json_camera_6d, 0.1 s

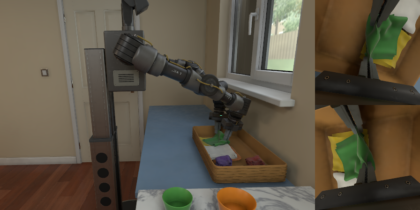R 404 194 1131, -17 89 43, 97 9 21, 3. L 381 171 1230, -10 100 1, -97 -9 -22, 4. Base. Camera 1299, -2 -97 -22
{"right": {"position": [0.404, 0.194, 1.131], "rotation": [-0.149, -0.457, 0.877, 0.974, 0.087, 0.211], "gripper": 0.003}, "left": {"position": [0.381, 0.171, 1.230], "rotation": [0.214, 0.030, -0.976, -0.972, -0.092, -0.216], "gripper": 0.004}, "base": [0.000, 0.000, 0.000]}

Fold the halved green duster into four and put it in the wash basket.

{"right": {"position": [0.395, 0.194, 1.129], "rotation": [-0.080, -0.469, 0.880, 0.988, 0.079, 0.132], "gripper": 0.000}, "left": {"position": [0.382, 0.170, 1.229], "rotation": [0.132, 0.033, -0.991, -0.988, -0.075, -0.134], "gripper": 0.000}, "base": [0.000, 0.000, 0.000]}
